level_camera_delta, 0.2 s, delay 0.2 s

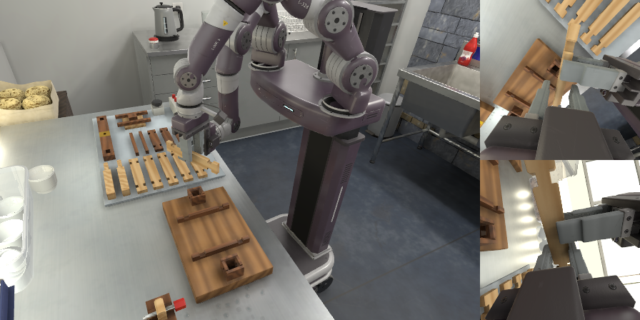R -145 496 730, -56 -1 -83, 1 -100 0, 31. L -114 480 701, 0 100 0, 56 0 83, 37. Base. Camera 673, 2 58 81, 100 -4 0

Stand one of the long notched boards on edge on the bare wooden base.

R501500500500500500471 L500512500500500500500 B500500500
